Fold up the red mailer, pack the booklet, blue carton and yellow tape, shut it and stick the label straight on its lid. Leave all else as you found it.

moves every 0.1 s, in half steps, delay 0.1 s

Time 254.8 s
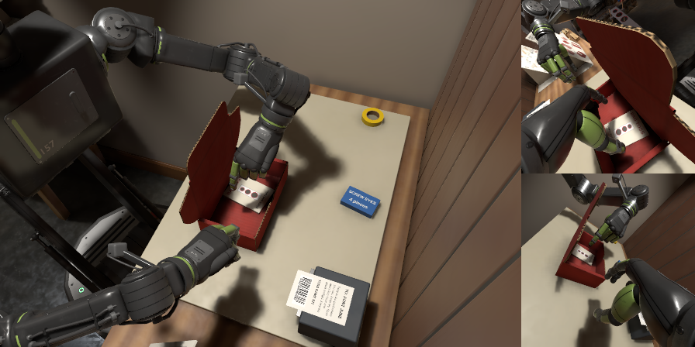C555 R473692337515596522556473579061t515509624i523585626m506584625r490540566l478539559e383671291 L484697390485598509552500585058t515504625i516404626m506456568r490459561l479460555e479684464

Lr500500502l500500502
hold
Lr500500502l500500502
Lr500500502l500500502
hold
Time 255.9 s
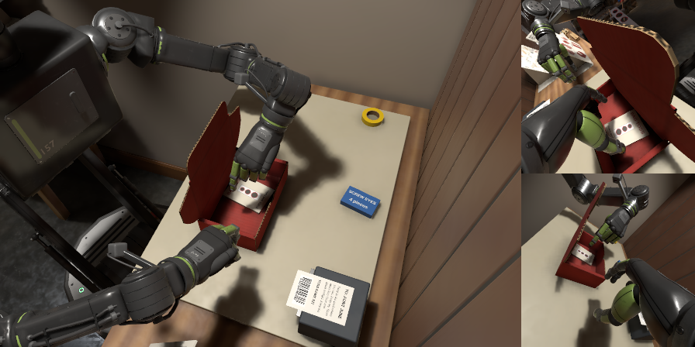C555 R473692337515596522556473579061t515509624i523585626m506584625r490540566l478539559e383671291 L484697390485598509552500585060t515504625i515402625m506456574r490460566l479461560e480684464

Lt500504499i504495499m499492527
Lt500506499i506494499m499466545
Lt500506498i506495499m500445541
Lt500504499i502496499m501452522
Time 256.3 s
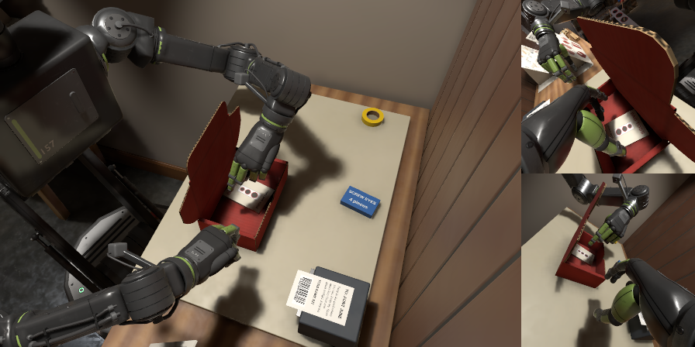C555 R473692337515596522556473579061t515509624i523585626m506584625r490540566l478539559e383671291 L484697390485598509552500585077t515509624i520397625m505438614r490460566l479461560e480684464

Li502498500m501472506
Lm501486500
hold
Lm500496499
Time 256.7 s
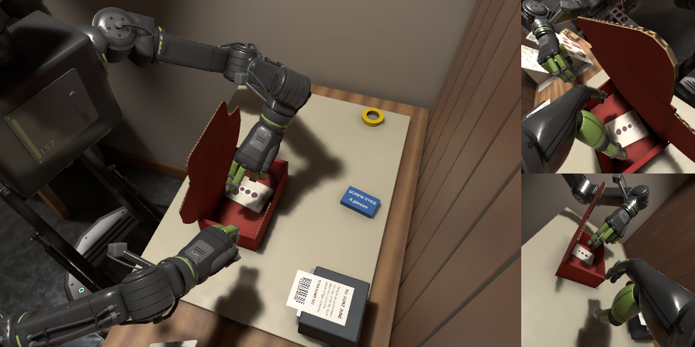C555 R473692337515596522556473579061t515509624i523585626m506584625r490540566l478539559e383671291 L484697390485598509552500585096t515512623i523394624m506398626r490460566l479461560e480684464

hold
L502498499499496498500
L530498497499478498500
L564500497499454498500
L582500495499442498500
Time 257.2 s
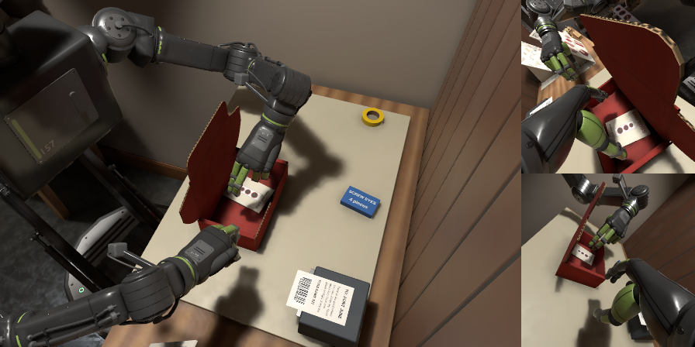C555 R473692337515596522556473579061t515509624i523585626m506584625r490540566l478539559e383671291 L487697390485598508547500589096t515512623i523394624m506394625r490460566l479461560e480683465

L585502496500440500500
L586500494499440498500
L586500494499440498500
L584500494499440498500
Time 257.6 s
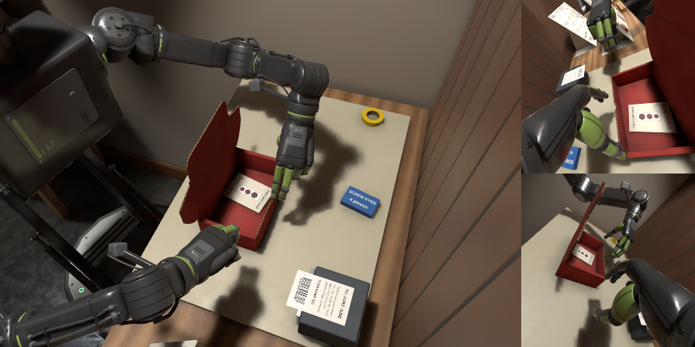C555 R473692338515596522556473579061t515509624i523585626m506584625r490540566l478539559e383671291 L505697388483598501504500600096t515512623i523394624m506394625r490460566l479461560e480682467

L584500494499440496500
L584500492501440496500
L584500492501440497500
L584500492499440498500
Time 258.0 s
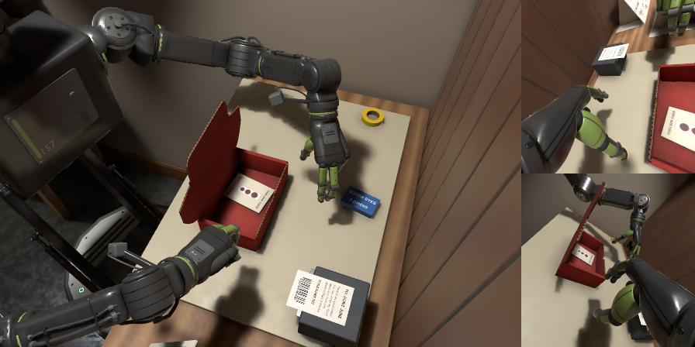C555 R473692338515596522556474579061t515509624i523585626m506584625r490540566l478539559e383671291 L524698386485599494461500592096t515512623i523394624m506394625r490460566l479461560e481681466

L584498492499440496500
L584500492501440496500
L579500492501442497500
L551498494499462498500
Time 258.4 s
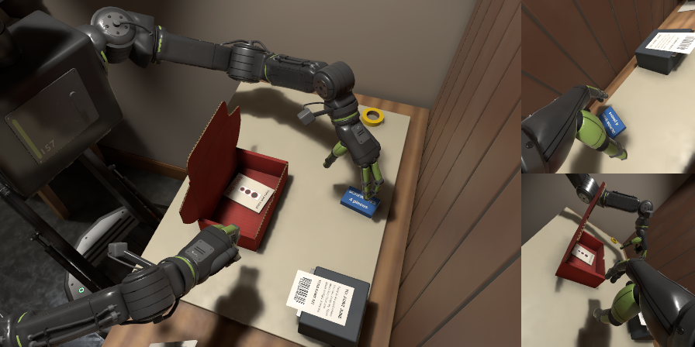C555 R473692338515596522556474579061t515509624i523585626m506584625r490540566l478539559e383671291 L543699385489599488425500567096t515512623i523394624m506394625r490460566l479461560e483679459

hold
hold
hold
hold
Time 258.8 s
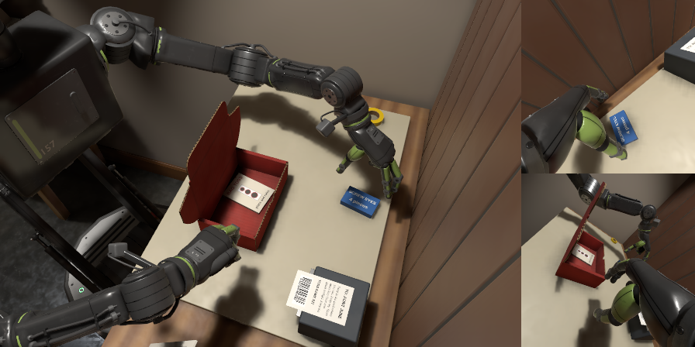C555 R473692337515596522556473579061t515509624i523585626m506584625r490540566l478539559e383671291 L550699384492599486415500553096t515512623i523394624m506394625r490460566l479461560e484678455

hold
hold
L497496499
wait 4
L500534500
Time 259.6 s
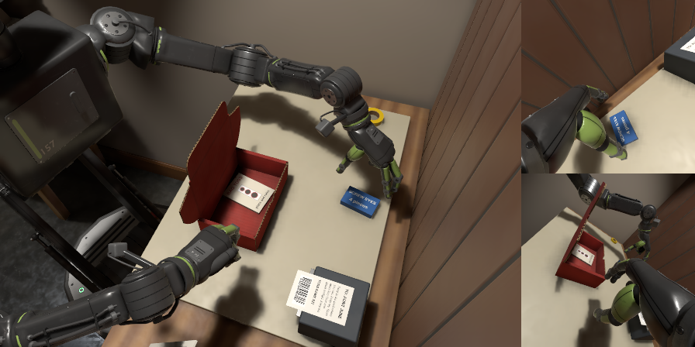C555 R473692337515596522556473579061t515509624i523585626m506584625r490540566l478539559e383671291 L550699384492599486415501553096t515512623i523394624m506394625r490460566l479461560e484678455

L503570501500498500500
L503580501
L501566502
L498550501
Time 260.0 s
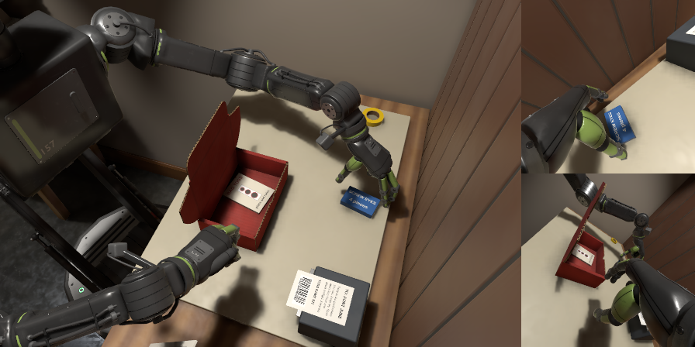C555 R473692337515596522556473579061t515509624i523585626m506584625r490540566l478539559e383671291 L550710384492599486415500553096t515512623i523394624m506394625r490460566l479461560e482682456

L498536501
L497518499
L496504499
hold
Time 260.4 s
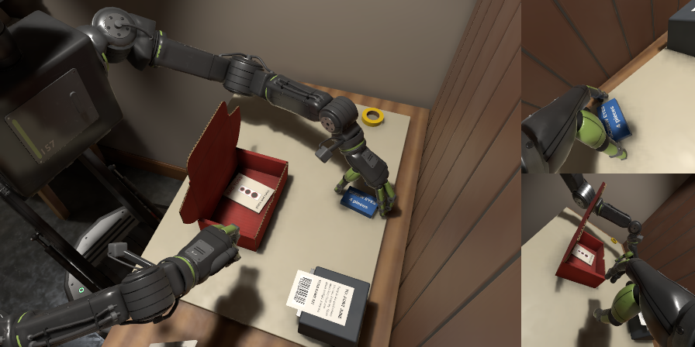C555 R473692338515596522556473579061t515509624i523585626m506584625r490540566l478539559e383671291 L551719384492599486415500553096t515512623i523394624m506394625r490460566l479461560e480686456

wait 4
L498498501
L498500501
hold
L497502499
hold
hold
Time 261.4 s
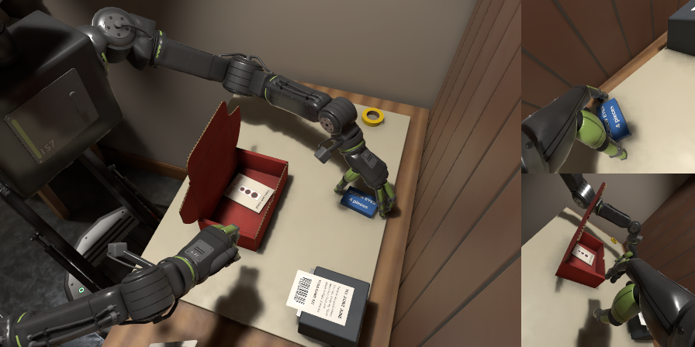C555 R473692337515596522556473579061t515509624i523585626m506584625r490540566l478539559e383671291 L551719384492599486415501552096t515512623i523394624m507394625r490460566l479461560e480686456

hold
Lm499499500
L498498501500500500500
L498494501
L498492501
hold
Lm501500500
Lt500492501i500506501m501505500
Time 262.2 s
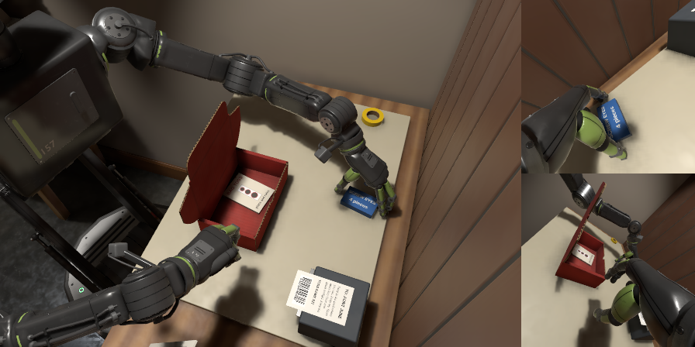C555 R473692338515596522556473579061t515509624i523585626m506584625r490540566l478539559e383671291 L551719384493599486415501552096t515512623i523394624m506393625r490460566l479461560e480686456

Lt500483501i500515501m500512500
Li500514501m500512500
Lt500493500i501512500m500512500
Lt500497500i500501500m500501500
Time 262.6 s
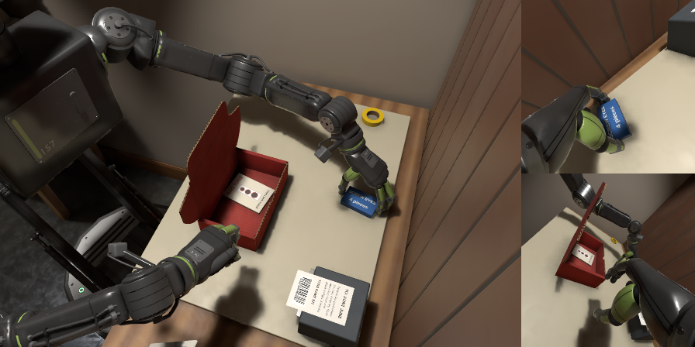C555 R473692338515596522556473579061t515509624i523585626m506584625r490540566l478539559e383671291 L551719384492599486415501552078t515499624i523406625m506404625r490460566l479461560e480686456

Lt500491501i500503501m500501501r500500499l500500499
Lt500484501i499504501m500502500r500500497l500500497
Lt501483501i499507501m500505500
Lt501485500i499509501m500507500r500500497l501500497
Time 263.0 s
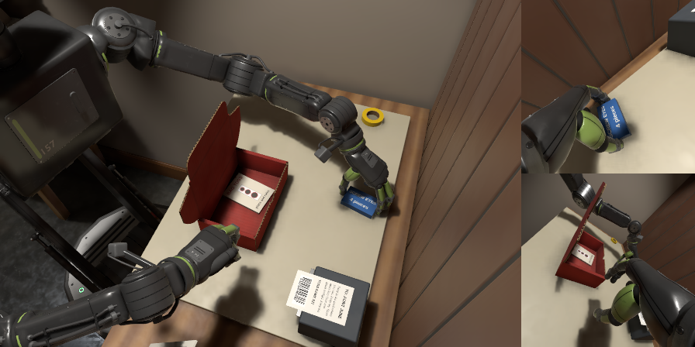C555 R473692338515596522556473579061t515509624i523585626m506584625r490540566l478539559e383671291 L551719384492599486415501552076t515497625i524406626m506405626r490460565l479461558e480686456

Lr500500497l501499498
Ll501499498
Lr500500497l500500498
hold
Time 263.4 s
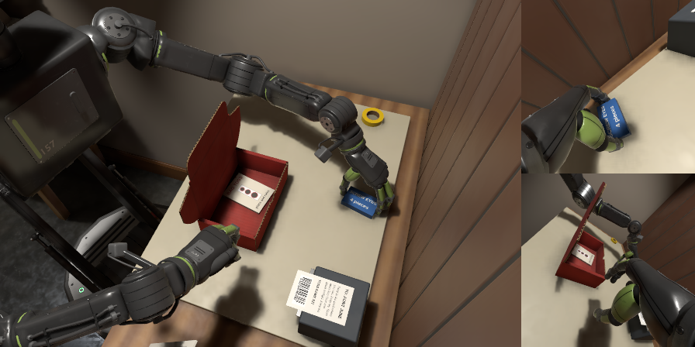C555 R473692337515596522556473579061t515509624i523585626m506584625r490540566l478539559e383671291 L551719384492599486415501552075t515496625i523406626m506405626r491460560l479460555e480686456

Lr499500497l500500498
hold
L496496501
L496490501r500499499l500499498
L498478501
L497442499
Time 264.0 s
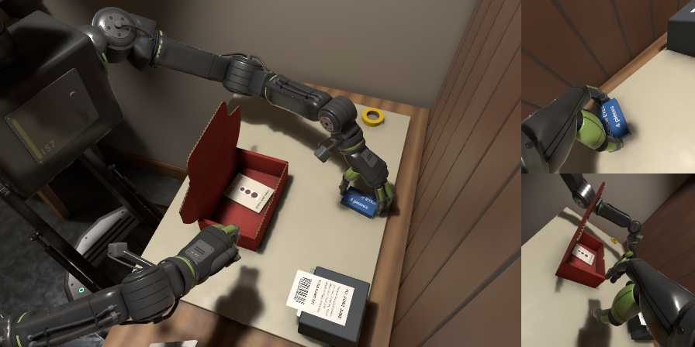C555 R473692337515596522556473579061t515509624i523585626m506584625r490540566l478539559e383671291 L550718384492599486415501552075t515496625i523406626m506405626r490460558l479459552e480686456

L497408499t502486500r500499499l500499499
L496390499
L489392499503502501500
L469418501503520501500r500498499
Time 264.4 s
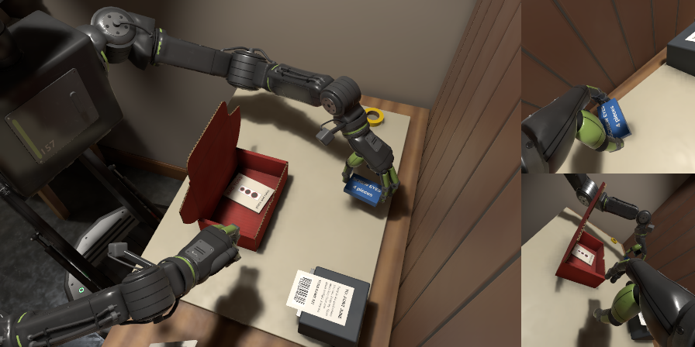C555 R473692338515596522556473579061t515509624i523585626m506584625r490540566l478539559e383671291 L550702384493599486415501552075t516496625i523406626m506406626r490458556l478458551e483680455

L447456504500538500500
L431482507500550500500
L422494506501554502500
L420498505501556502500
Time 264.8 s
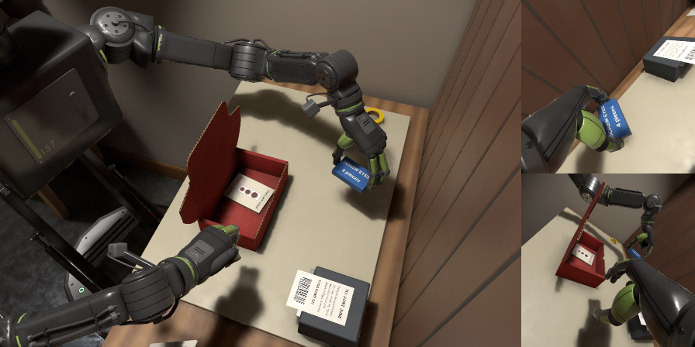C555 R473692337515596522556473579061t515509624i523585626m506584625r490540566l478539559e383671291 L541691385490599489430501571075t516496625i523406626m506406626r490457556l478458550e484676459

L420500505501556502500t500485500
L420500506501554502500
L418498505499554503500
L418498505499556503500
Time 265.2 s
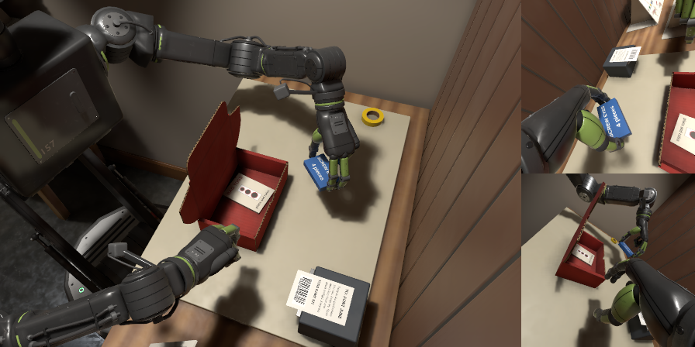C555 R473692337515596522556473579061t515509624i523585626m506584625r490540566l478539559e383671291 L524691386486599495463500593075t516496625i523406626m506406626r490457556l478458550e482678463

L420500505501556502500
L418500505501556502500
L418500505501556502500
L418498505501554502500
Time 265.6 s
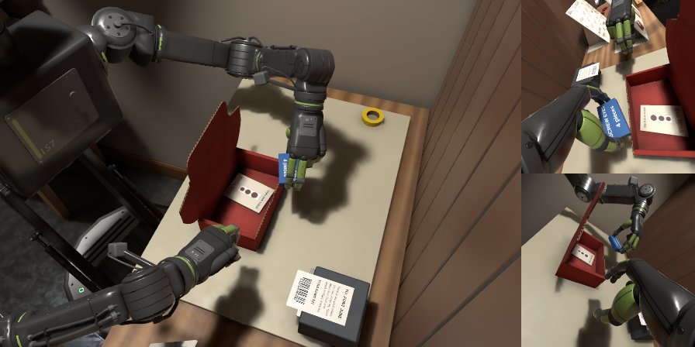C555 R473692338515596522556473579061t515509624i523585626m506584625r490540566l478539559e383671291 L507691388485599501504500600075t516496625i523406626m506406626r490457556l478458550e481680465

L417500503501554502500e499504492
L417500503501556502500e504492499
L420498505500554500500e505490496
L447498504501534502500e504496492
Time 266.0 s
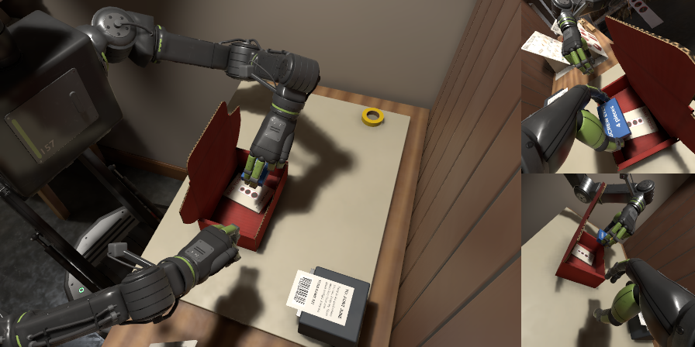C555 R473692337515596522556473579061t515509624i523585626m506584625r490540566l478539559e383671291 L490691390486599507543500590075t516496625i523406626m506406626r490457556l478458550e481680464

L479500500501514502500
hold
L498498501
L498502501
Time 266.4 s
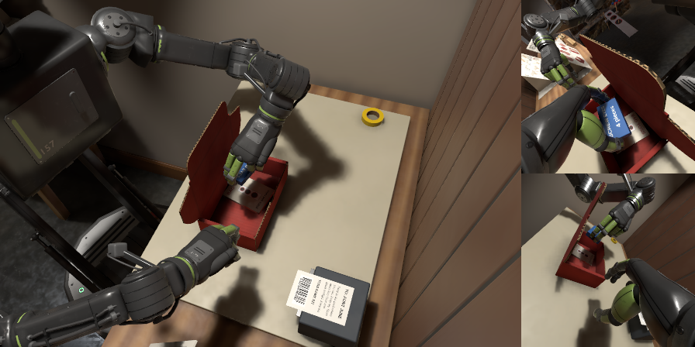C555 R473692337515596522556473579061t515509624i523585626m506584625r490540566l478539559e383671291 L483691390487599510557499582075t516496625i523406626m506406626r490457556l478458550e482680463

L498534501t499485500
L498574501
L498590501
L498586501
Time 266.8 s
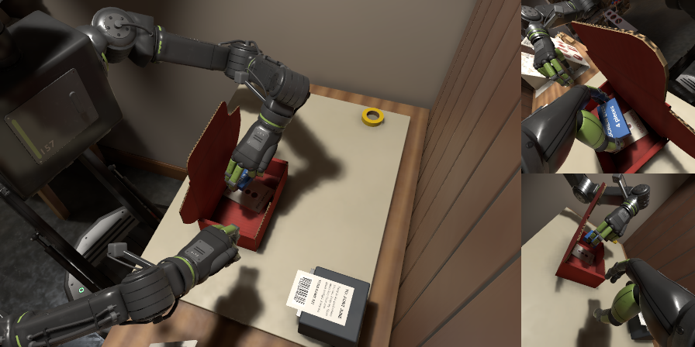C555 R473692337515596522556473579061t515509624i523585626m506584625r490540566l478539559e383671291 L483696390487599510557500582075t515496625i523406626m506406626r490457556l478458550e480683465

L496568501
L496548501t501488500i500507501m500505500
L498524501t500496500i500503500m500502500
Lt500501500i500499500m500499500
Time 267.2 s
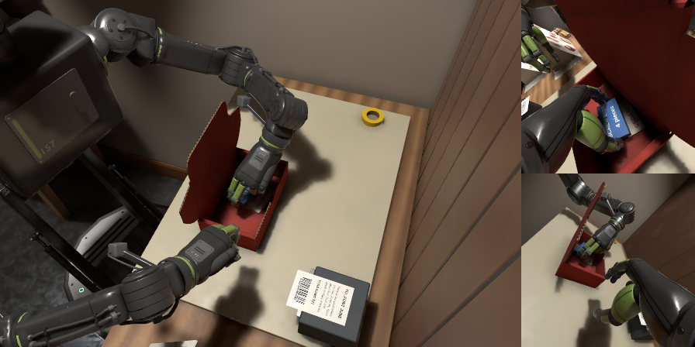C555 R473692337515596522556473579061t515509624i523585626m506584625r490540566l478539559e383671291 L483714390487599510557500582075t515496625i523406626m506405626r490457556l478458550e476689468

Lt500503500i500497500m500497500
Lt500504500i500496500m500495500
Lt500509500i500494500m500494500r500501502l500501501
Lt500507500i500497500m500497500r500502506l501502505
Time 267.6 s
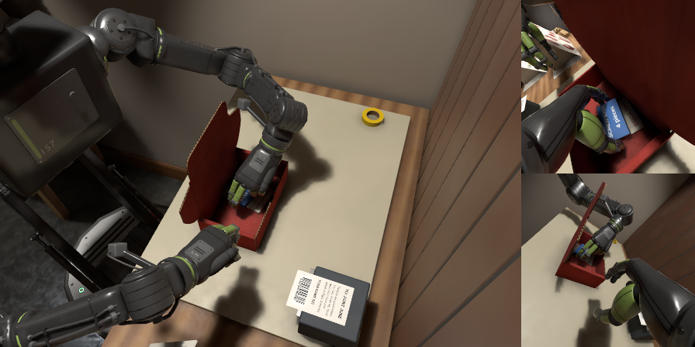C555 R473692337515596522556473579061t515509624i523585626m506584625r490540566l478539559e383671291 L483716390487599509557500582082t514500625i524403626m506402626r490457556l478458550e475689468

Lr500502504l500502504
Lr500502507l501502506
hold
Lr500501505l501500504
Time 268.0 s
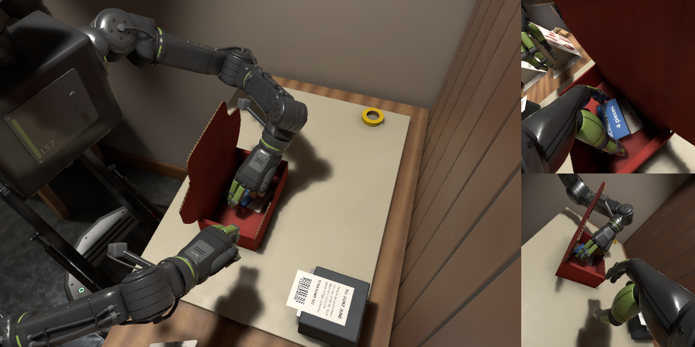C555 R473692337515596522556473579061t515509624i523585626m506584625r490540566l478539559e383671291 L483715390487599509557500582092t514507625i524400626m506399626r490459560l478460555e475689468

Ll500500502
hold
L498494501
L497462499
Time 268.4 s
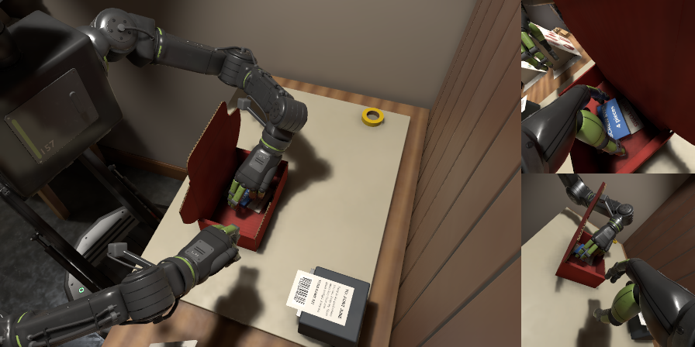C555 R473692337515596522556473579061t515509624i523585626m506584625r490540566l478539559e383671291 L483715390487599509557500582092t514507625i524400626m506399626r490460566l479461559e475689468

L497424499
L497406499
L497406499
L497438499
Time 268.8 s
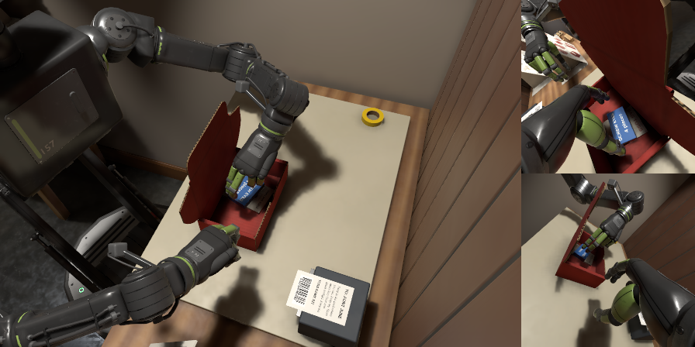C555 R473692337515596522556473579061t515509624i523585626m506584625r490540566l478539559e383671291 L483700390487599509557500582092t514507625i524400626m506399626r490460566l479461559e479685466

L498476501
hold
hold
hold
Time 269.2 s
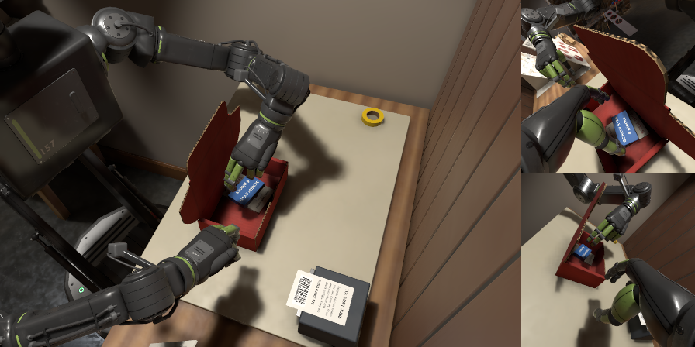C555 R473692337515596522556473579061t515509624i523585626m506584625r490540566l478539559e383671291 L483695390487599510557500582092t514507625i524400626m506399626r490460566l479461559e481682464

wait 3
L534500527500474500500t501496500i500504500m500504500
L570502555500450500500
L588502571499440498500t500496500m500504500
L584502568499442498500m500501500
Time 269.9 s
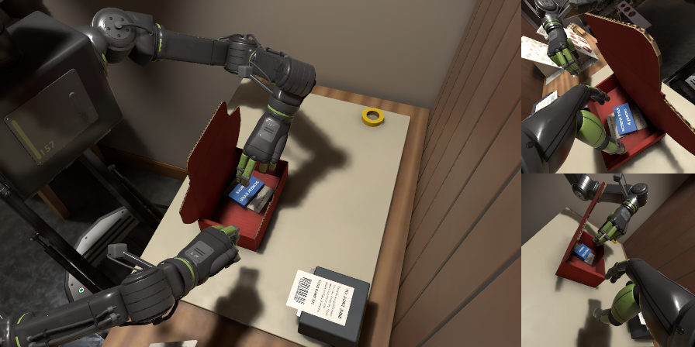C555 R473692337515596522556473579061t515509624i523585626m506584625r490540566l478539559e383671291 L491695396485599507541500591085t515503625i524404626m506402626r490460566l479461559e479681472

L584502566500440500500t500493501i500503500m500503500r500499498l500500499
L581502563500440500500t500498500i500501500m500501500r499500500l501500500
L583500564501440497500t500493501i500503501m500504500r500500498l500499499
L583500564501442497500t500503499i500499499m500500499r500500501l500500501
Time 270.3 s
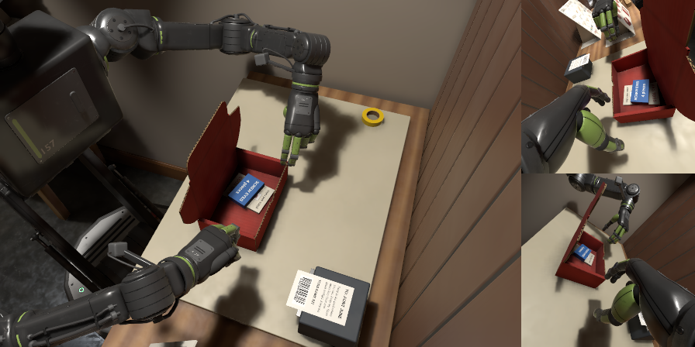C555 R473692338515596522556473579061t515509624i523585626m506584625r490540566l478539559e383671291 L509696410483599500497500600078t515498625i524406626m506405626r490460565l479461559e474677486

L581502564501442497500i500499499
L582502566501442497500i500498499m500498500
L581500564499442498500
L581500563499442498500
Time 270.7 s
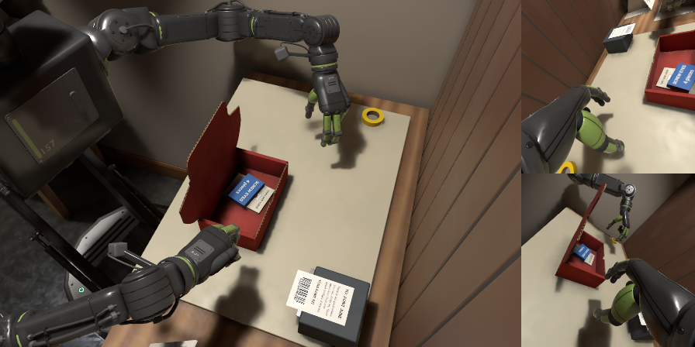C555 R473692338515596522556473579061t515509624i523585626m506584625r490540566l478539559e383671291 L528697423485599494455499589081t515501624i524405625m506405625r490460566l479461560e471672494

L579502563501442497500
L581500564502440499500
L581500563502440499500
L580500561501440497500
